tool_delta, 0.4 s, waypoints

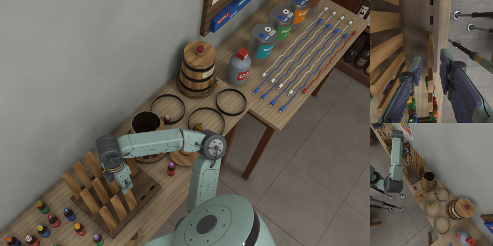R -153 1282 478, 12 99 -10, 76 -15 -63, 27. Base. Camera 1496, 5 86 50, 100 -6 0

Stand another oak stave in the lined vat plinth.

R500500505500499500494 B500500500
